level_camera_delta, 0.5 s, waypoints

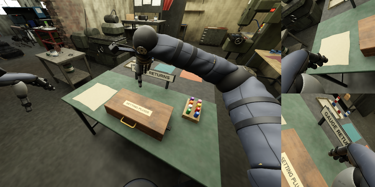R -1 263 412, 0 100 0, 0 0 100, 96, tips 15 -12 123, 21 106 124, 4 106 125, -13 107 122, -28 104 102. L -404 267 273, 1 100 1, 0 1 -100, 96, tips 15 12 123, 21 -106 124, 4 -106 125, -13 -107 122, -28 -104 102. Base. Head 0 42. Camera 680, 0 67 74, 100 0 0

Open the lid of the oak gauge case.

R500500500 L621576581512516492500 B500500500 E501500
